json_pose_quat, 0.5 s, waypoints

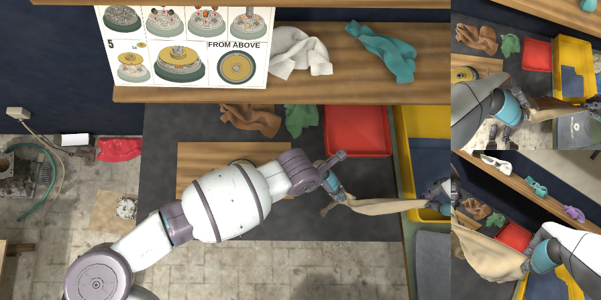R 660 -157 312, 0 7 -100, 98 21 2, 0, tips 17 49 154, 28 63 155, 6 62 155. L 623 89 326, -38 -78 -50, -64 -17 75, 0, tips 21 -53 150, 29 -68 154, 6 -67 153. Base. Camera 458 383 1209, 25 5 -97, 19 -98 0
{"right": {"position": [0.660, -0.157, 0.312], "rotation": [0.021, -0.626, -0.779, -0.027], "gripper": 0.000, "thumb": [0.017, 0.049, 0.154], "index": [0.028, 0.063, 0.155], "middle": [0.006, 0.062, 0.155]}, "left": {"position": [0.623, 0.089, 0.326], "rotation": [0.499, 0.765, -0.408, 0.019], "gripper": 0.000, "thumb": [0.021, -0.053, 0.150], "index": [0.029, -0.068, 0.154], "middle": [0.006, -0.067, 0.153]}, "base": [0.000, 0.000, 0.000]}

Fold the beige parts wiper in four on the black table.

{"right": {"position": [0.663, -0.162, 0.321], "rotation": [0.005, -0.600, -0.800, 0.000], "thumb": [0.024, 0.074, 0.145], "index": [0.029, 0.046, 0.148], "middle": [0.007, 0.054, 0.151]}, "left": {"position": [0.619, 0.091, 0.322], "rotation": [0.565, 0.741, -0.361, -0.035], "thumb": [0.024, -0.066, 0.146], "index": [0.029, -0.057, 0.149], "middle": [0.006, -0.066, 0.151]}}
